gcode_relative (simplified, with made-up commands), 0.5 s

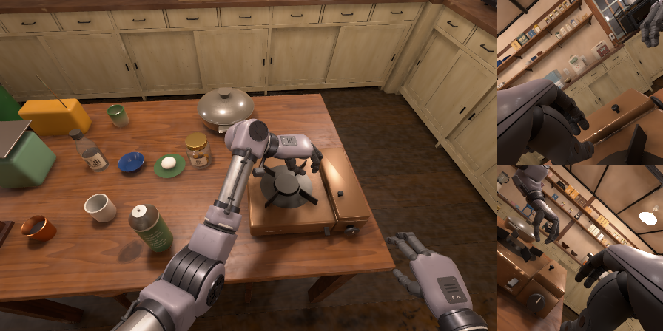R 481 -257 861, 61 17 -77, 72 29 63, 59, tips 15 10 124, 24 83 125, 5 84 125, -11 40 66, -27 38 60. L 676 -44 868, 14 -45 -88, -30 83 -47, 16, tips 15 -29 124, 22 -59 126, 5 -60 125, -11 -40 66, -27 -38 60. Base. Head 14 52. Camera 233 18 1406, 60 15 -78, 25 -97 0

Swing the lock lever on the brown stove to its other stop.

T1 G91 G1 X18.4 Y97.4 Z-28.8 A-2.3 B-8.1 C13.0 S58.7
T2 G91 G1 X-2.8 Y-11.9 Z-19.5 A-0.9 B-1.5 C-0.8 S0.0
T2 M100 (thumb) 0.1 -7.4 0.1
T2 M100 (index) -0.3 6.3 -0.1
T2 M100 (middle) 0.0 7.5 0.1
